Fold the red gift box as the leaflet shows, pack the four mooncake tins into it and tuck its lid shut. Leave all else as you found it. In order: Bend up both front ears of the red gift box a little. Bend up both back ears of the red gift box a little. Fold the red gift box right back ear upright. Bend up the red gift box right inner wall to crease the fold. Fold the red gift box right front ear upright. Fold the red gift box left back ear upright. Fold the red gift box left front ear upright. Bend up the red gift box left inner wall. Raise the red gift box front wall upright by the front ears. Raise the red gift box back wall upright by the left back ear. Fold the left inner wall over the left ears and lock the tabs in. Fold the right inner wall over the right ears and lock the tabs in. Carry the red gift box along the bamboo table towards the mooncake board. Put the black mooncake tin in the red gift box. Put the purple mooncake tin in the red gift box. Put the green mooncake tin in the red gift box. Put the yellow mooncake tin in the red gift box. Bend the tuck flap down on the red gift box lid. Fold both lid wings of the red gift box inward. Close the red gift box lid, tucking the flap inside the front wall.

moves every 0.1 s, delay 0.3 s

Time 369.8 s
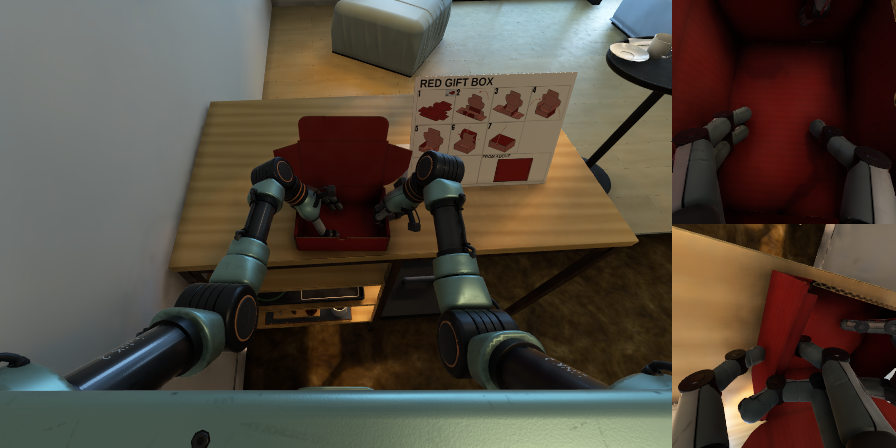C557 R531667359463592513411468467000t500472639i512499642m488478587e555622274 L501674362557582506500507400066t500538645i512457647m488452646e459616282 E500557

Rt500483502i500518505m500500510
Rt500466503i500517504m500501510 Lt500507501
Rt500463502i500517504 Li500499500
Rt500488502i500517502m500502512
Rt500506502i500517501m500503513
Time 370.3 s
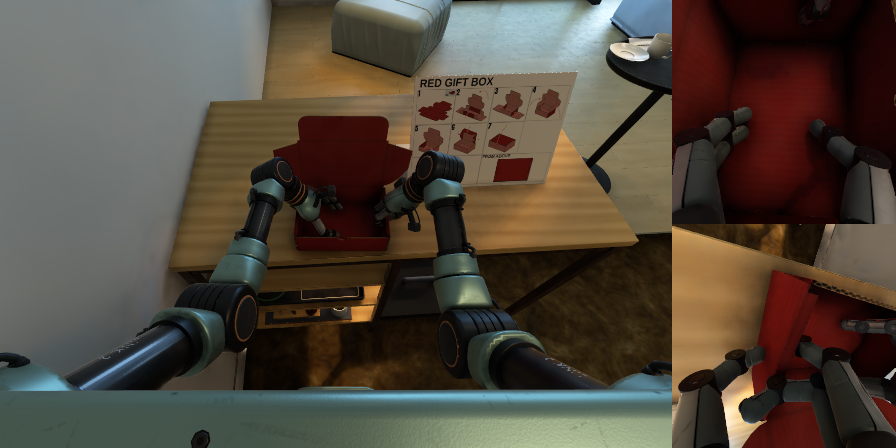C557 R531667359462592513411468467003t500470639i512501642m488479587e555622274 L501674362557582506500507400066t500538645i512457647m488452646e459616282 E500557

Rt500513502i500512501m500505515
Rt500510501m500505515
Rt500507499m500506515
Rt500505499
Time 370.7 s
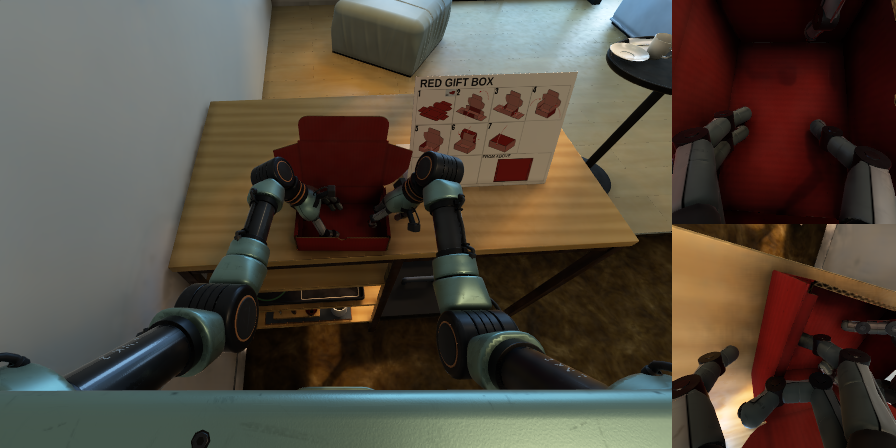C557 R531668359463592514411469467040t500444643i512523647m488480585e555622274 L501674362557582506500507400066t500538645i512456647m488452646e459616281 E500557

Rt500504499m500503513
Rt500503499m500502511
Rm500500509 Lm500501501
R500519499m500498508
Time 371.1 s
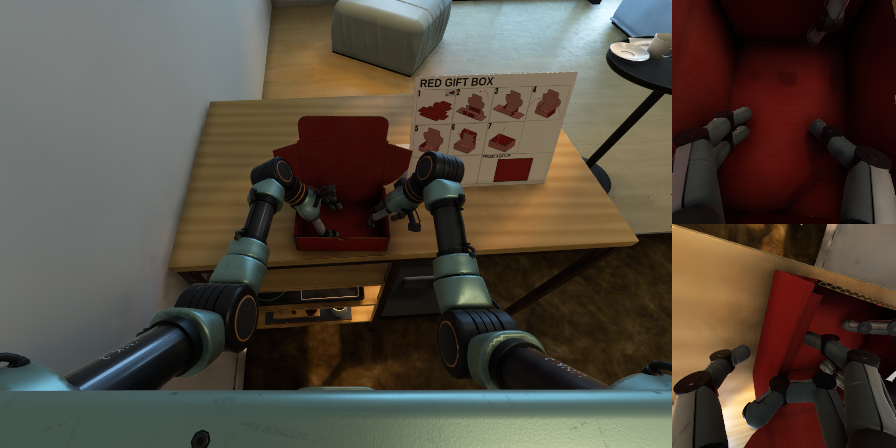C557 R531668359463592513411469467034t500455643i512529647m488483584e555622274 L501674362557582506500507400066t500538645i512456647m488453646e458616281 E500557

R500512499m500497506
R501504499m500496505 Lm500501500
R500499500m500496505
R499497500m500497506
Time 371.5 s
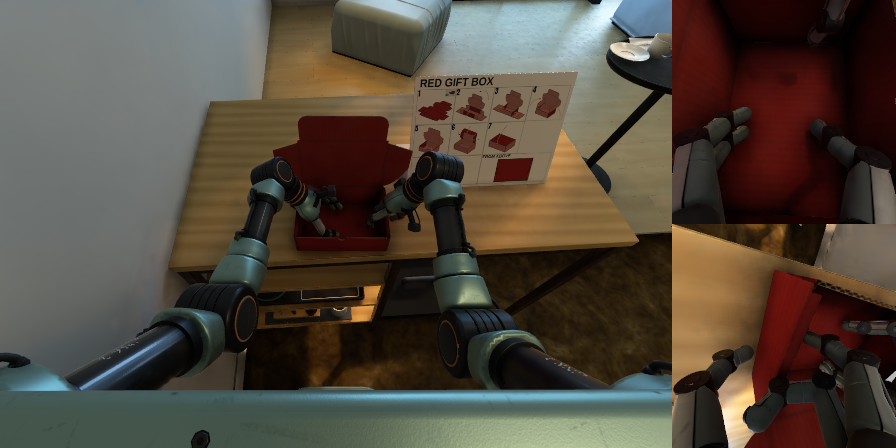C557 R531668359463592513411469467031t500458642i512529647m488483582e555622274 L501674362557582506500508400067t500538645i512456647m488453647e459616281 E500557

Rm500498508
R499502500m500501511
R499509500t500499500m500503513
R499515500m500506516
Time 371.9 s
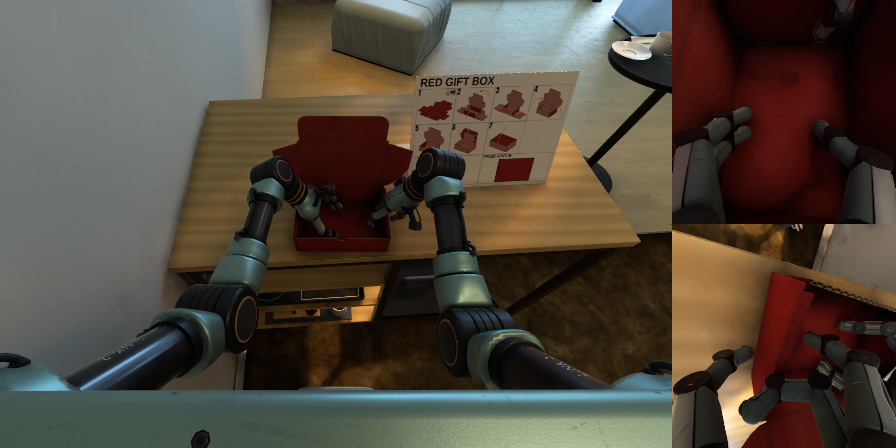C557 R530666357462592510411467468029t500458642i512529647m488479588e554622272 L501674361557582506500507400068t500541645i512456647m488455646e458616279 E500557

R499519500m500508517
R499522499m500508517
R498523499m500509517
R498522498m500507516
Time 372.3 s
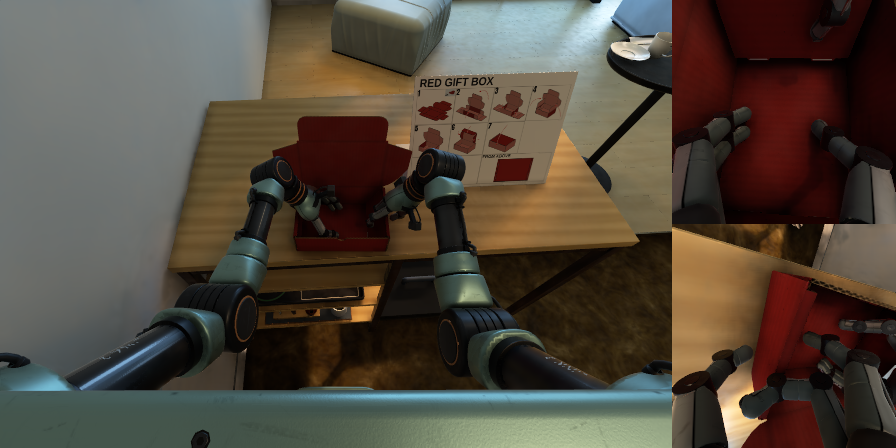C557 R530667359462592512411468467029t500457642i512529647m488478590e555622274 L501674361556582506500507400067t500539645i512456647m488453646e458616281 E500557

Rm500506515
Rm500505513
R498518498m500503512 L499509498
R498503498m500502511 L499495498500500500500
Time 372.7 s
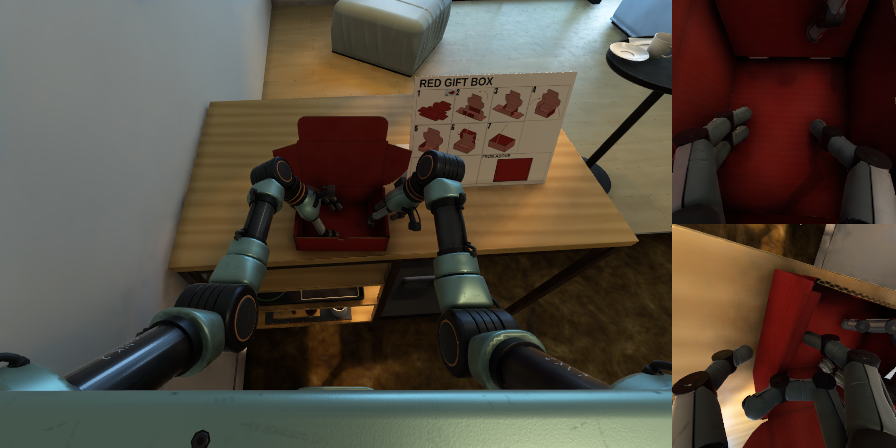C557 R531667359462592513411468467031t500457642i512529647m488480589e555622274 L501674362556582506500507400067t500538645i512456647m488453646e458616281 E500557

R498486498m500500510 L499479498500500499500
R496474499m500499508 L500462500501500497500
R497468498i500499499m500496505 L498455498501500497500t500502500i500499500m500502500
R498480496m500497502 L495457494
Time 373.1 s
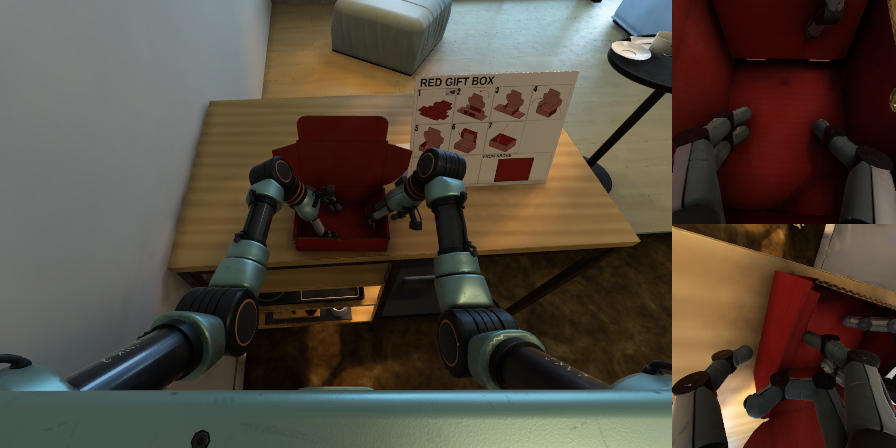C557 R530666357462592511411468468031t500457642i512529647m488481593e555622272 L500672359556582505500506400071t500543646i512456647m488453646e458616278 E500557

R499493497t500504498m500498500 L490461493m500502500
Rt500501497m500500498 L480468491500501499500
Rt500501498i500500501m500500498 L473476490501501498500
Rt500501499 L481488493
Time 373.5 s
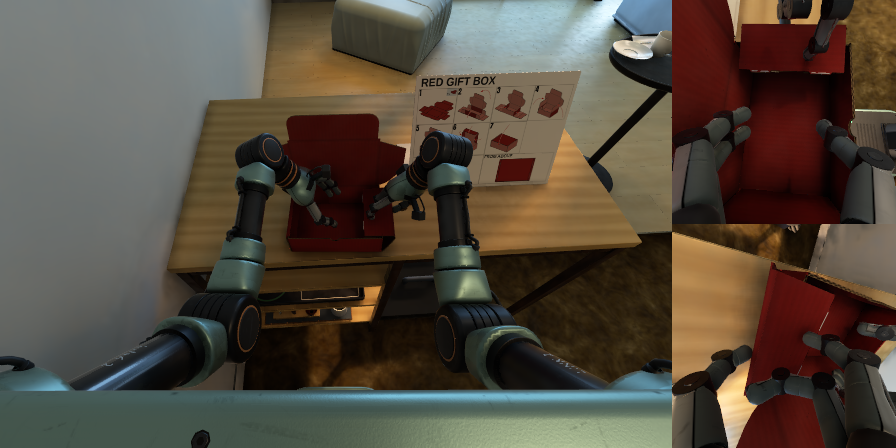C557 R530656356462592510411467468030t500457642i512529646m488478600e554621273 L499654358559581507501508400073t500545646i512456647m488455646e459617276 E500557

Rt500500501 L493496497500500501500
Rt500500502
Rt500499502
Rt500500501 L501500499
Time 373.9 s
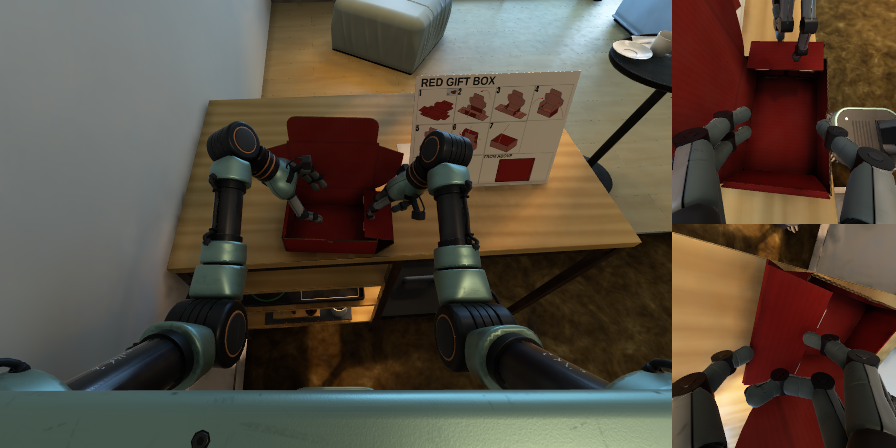C557 R530656356462592510411467468028t500458640i512529647m488479598e554621273 L491645355560580507500509400073t500545646i512456647m488455646e454619274 E500557

Rt500499501
hold
Rt500503498
R500499498t500502497 L500500498
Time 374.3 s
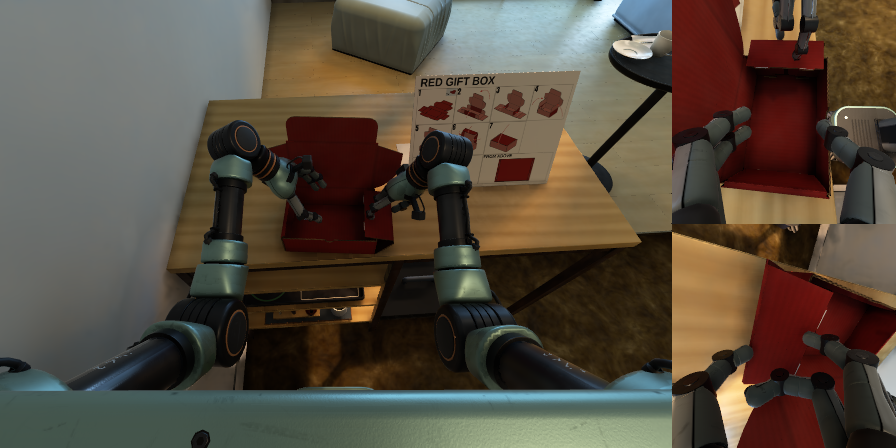C557 R530656356462592510411467468029t500457642i512529647m488478598e553621273 L491645355559580507500508400073t500545646i512456647m488455646e454619274 E500557

Rt500501497
R500500498t500501500
Rt500499502 L499499498
Ri500501499
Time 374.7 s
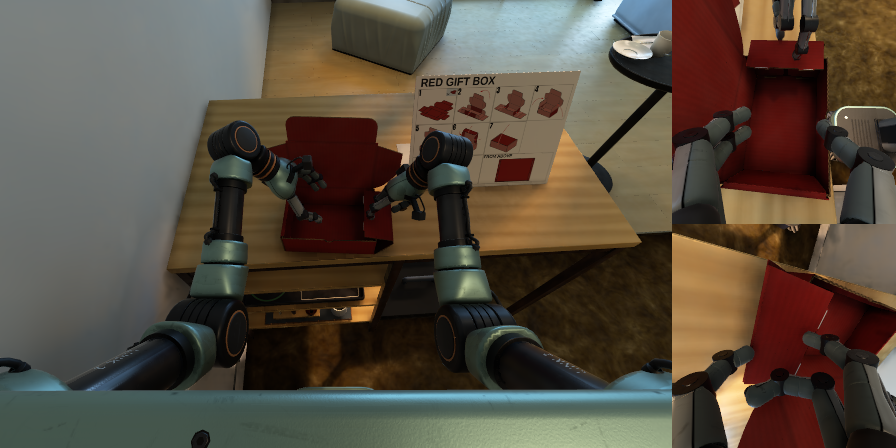C557 R530656356462592510411467468027t500459640i512529647m488478598e554621273 L491645355559580507500508400073t500545646i512456647m488455646e454619274 E500557

R500499499t500498502
Rt500501500
Rt500503498
Rt500502497
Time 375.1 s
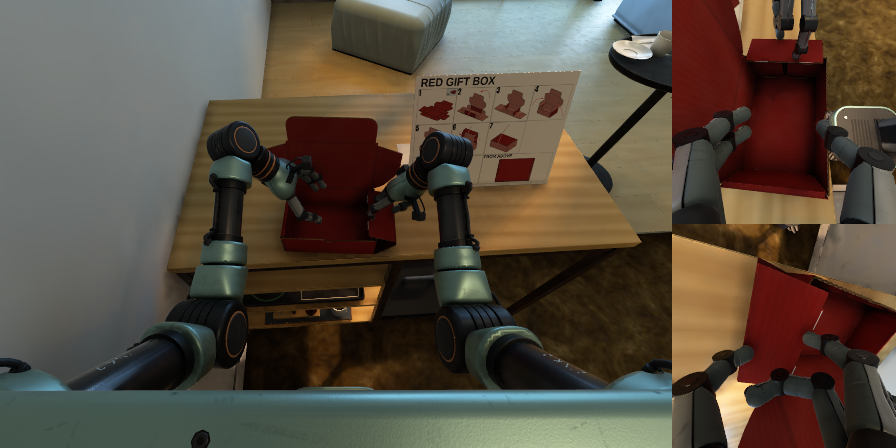C557 R530656356462592510411467468028t500458641i512529647m488478598e554621273 L491645355559580507500508400073t500545646i512456647m488455646e454619274 E500557

R504495499500501503500t500500499 L490502500499501498500
R513486497500502508500t500498501 L473506500497502494500
R516486496500503511500t500498502 L465508501497502492500
R510493497500503511500t500498502 L470506501498501493500
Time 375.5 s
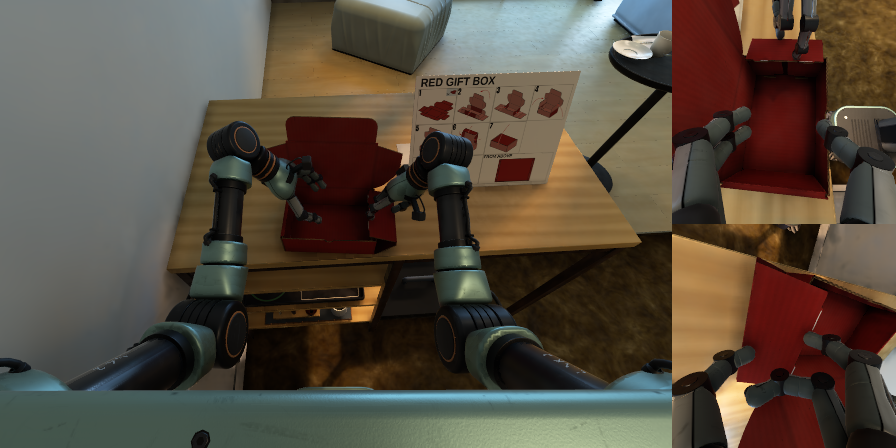C557 R530656356461592510411466468027t500460639i512529646m488478598e554621273 L490645355560580506500508400073t500545646i512456647m488455646e454619274 E500557

R507499498500503511500 L476505500498501494500
R506501498500503510500t500499501 L478504500498501495500
R506503497500503510500 L480506500498501495500
R506503497500502510500 L482510501498501493500
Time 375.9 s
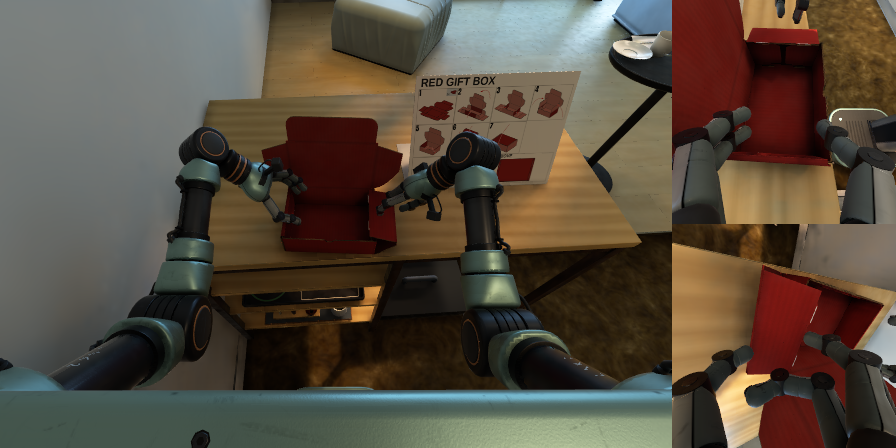C557 R535652355448585512416453472029t500457641i512530646m488478598e564622271 L477649355567574502498504400073t500545646i512456647m488455646e441619275 E500557

R506502498500502509500 L483513501499501493500
R505503498500503509500 L483513501499500493500
R505503498500503510500 L486515501499500493500
R505502498500502510500 L490518502499500492500
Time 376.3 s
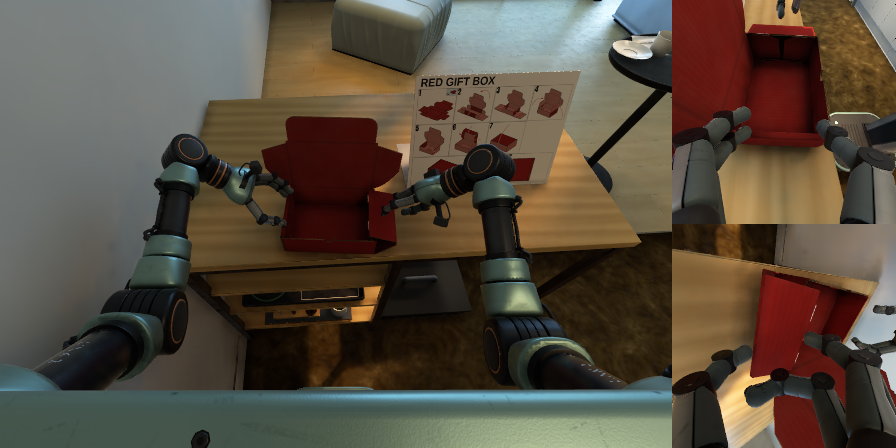C557 R537653355437576514423441475030t500457642i512530646m488478598e572623268 L469652356574567498496501400073t500545646i512456647m488455646e432617277 E500557

R506503497500502510500 L493520503500500492500
R505503498500503509500 L494519503500500492500
R504502498500503507500 L495515501500500494500
L497507500
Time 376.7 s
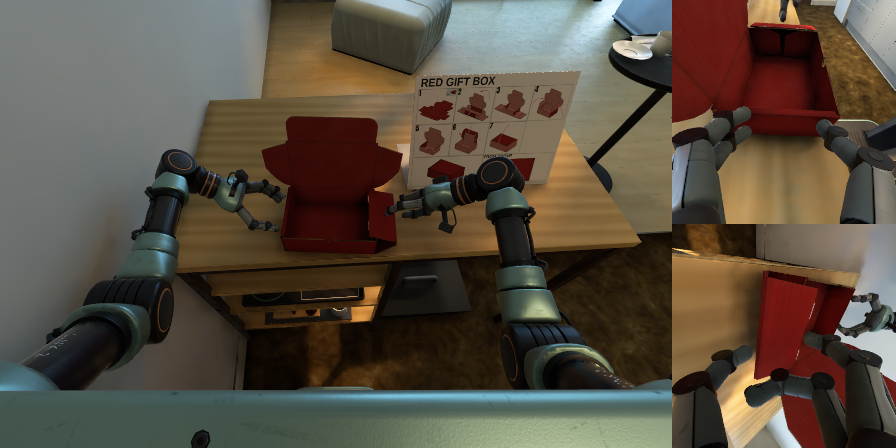C557 R539654354427566516432430478030t500457642i512530646m488478598e578623266 L463660357582557497496500400073t500545646i512456647m488455646e427614280 E500557

hold
L500498498500500500500
hold
hold
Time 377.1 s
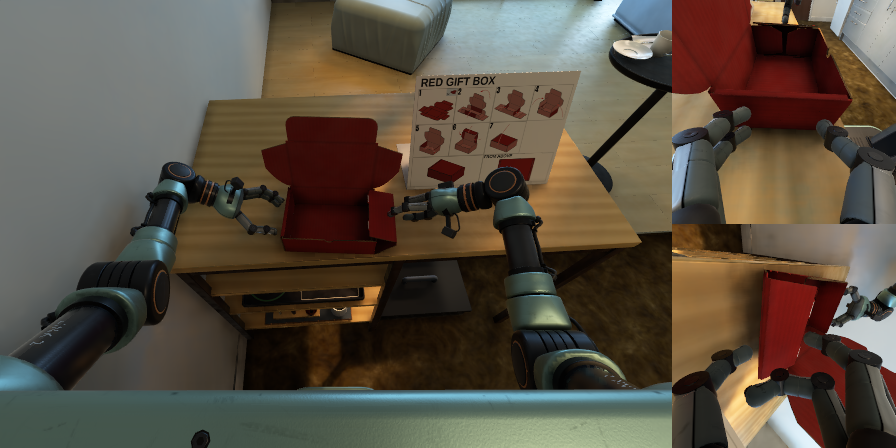C557 R540655354422560518437425480030t500457642i512530646m488478598e581623263 L462665358586552497496500400073t500545646i512456647m488455646e426610285 E500557

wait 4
Lt500504500i500497500m500497500
Lt500518500i500482500m500482500
Lt500538493i500461493m500463495
Lt500547483i500454487m500456488
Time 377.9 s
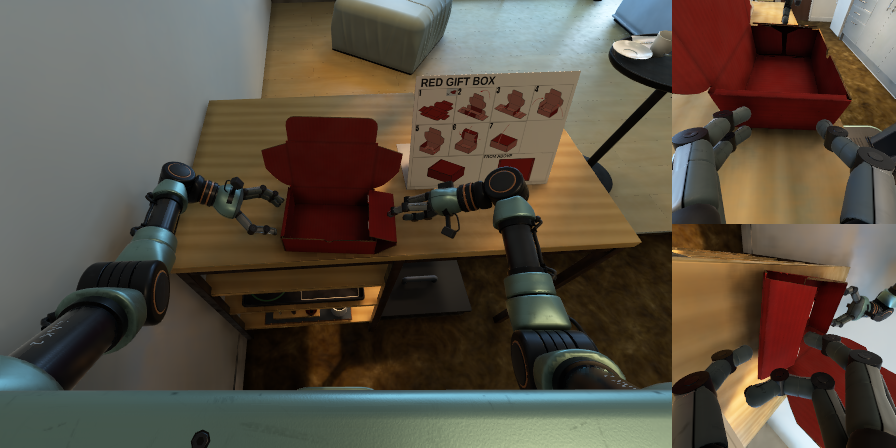C557 R540655354422560518437425480030t500457642i512530646m488478598e581623264 L462665358586551497496500400073t500545646i512456647m488455646e426610285 E500557

Lt500537483i500464486m500466487
Lt500523486i500476486m500478488
Li500487491m500486491
Lt500506494m500491493
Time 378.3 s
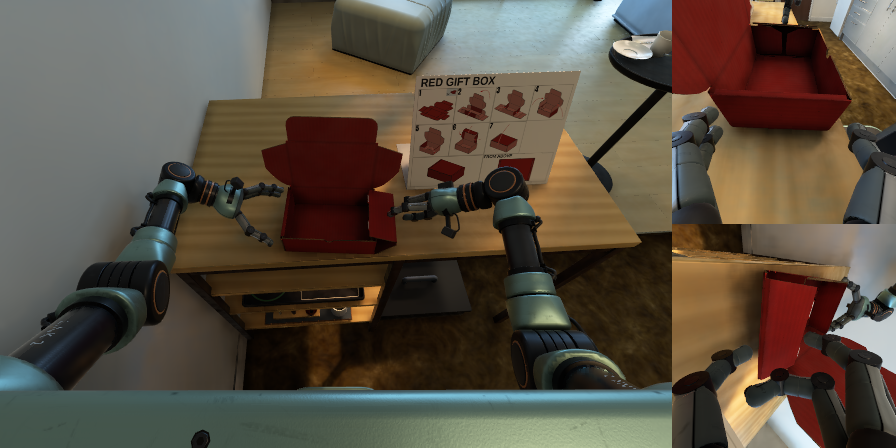C557 R540655354422560518437425480030t500457642i512530646m488478598e581623264 L462665358586551497496500400126t500586637i512416640m488417641e426610285 E500557

Lt500504496
L507500499t500501498
L518504498
L523506497500499500500
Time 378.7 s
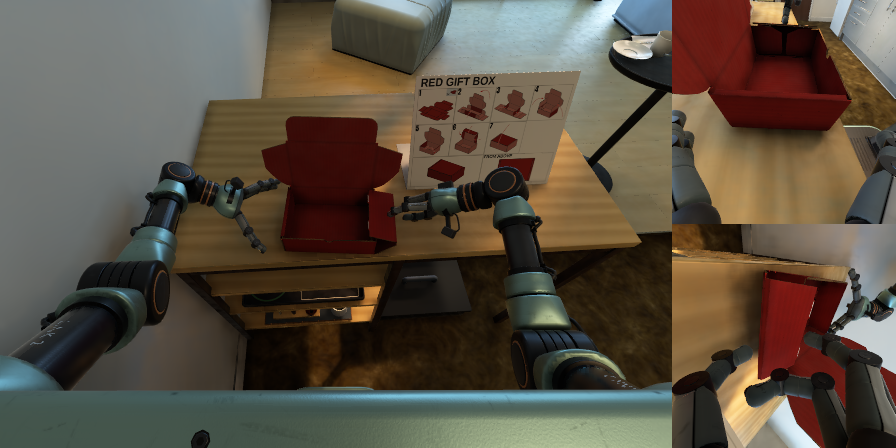C557 R540655354422560518437425480030t500457642i512530646m488478598e581623264 L462665358586551497496500400126t500601627i512399629m488399630e426610285 E500557

L520504497
L514502498
L509501498
L504500498
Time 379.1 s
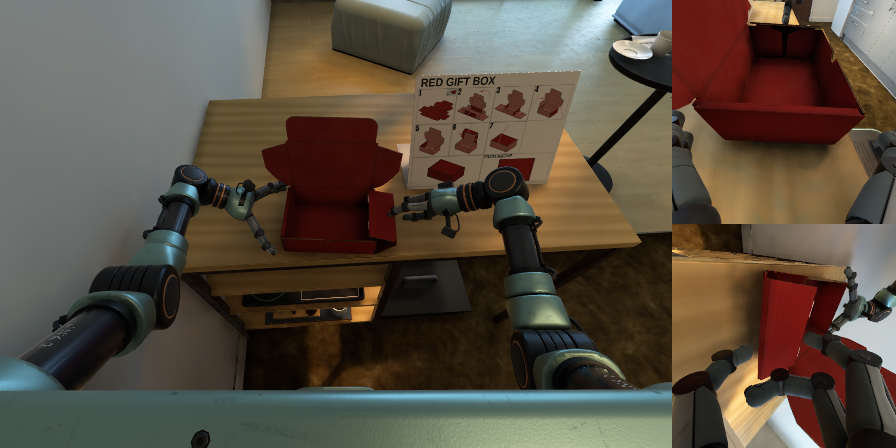C557 R540655354422560518437425480030t500457642i512530646m488478598e581623264 L469667358586551497497500400126t500602626i512398629m488400630e429611284 E500557

hold
hold
Lt500496504i500505503m500505503
Lt500495505i500506504m500506504
